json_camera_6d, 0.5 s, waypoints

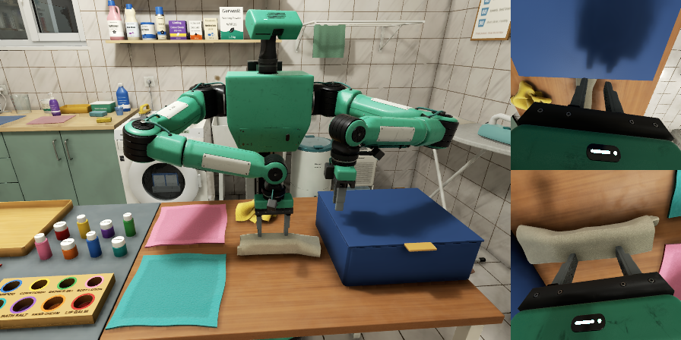R 54 190 923, 0 92 38, -100 3 -6, 70. L 230 91 832, 0 92 40, -8 40 -91, 30. Base. Camera 1391, 0 -92 -39
{"right": {"position": [0.054, 0.190, 0.923], "rotation": [0.071, 0.380, -0.922, -0.997, 0.031, -0.064], "gripper": 0.070}, "left": {"position": [0.230, 0.091, 0.832], "rotation": [0.997, 0.034, -0.071, -0.079, 0.401, -0.913], "gripper": 0.030}, "base": [0.000, 0.000, 0.000]}

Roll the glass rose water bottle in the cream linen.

{"right": {"position": [0.053, 0.194, 0.943], "rotation": [0.071, 0.392, -0.917, -0.997, 0.033, -0.063], "gripper": 0.070}, "left": {"position": [0.229, 0.091, 0.832], "rotation": [0.997, 0.034, -0.071, -0.079, 0.401, -0.912], "gripper": 0.030}, "base": [0.000, 0.000, 0.000]}
